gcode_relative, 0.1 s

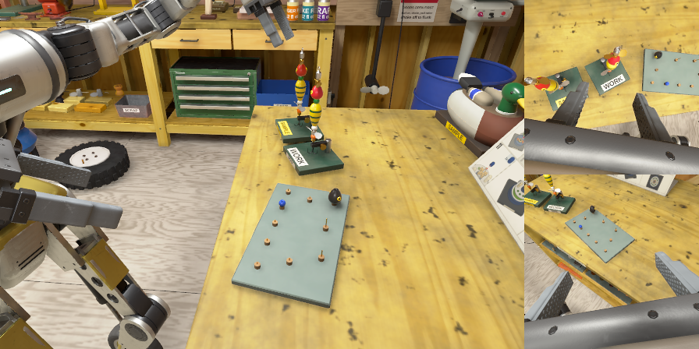R 378 -102 280, 51 64 -58, 84 -52 16, 110. L 400 488 307, 51 -3 -86, -7 -100 -1, 60. Base. Camera 654 -317 505, -30 77 -56, 94 35 -1

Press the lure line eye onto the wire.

T2 G91 G1 X-0.3 Y-0.1 Z0.2
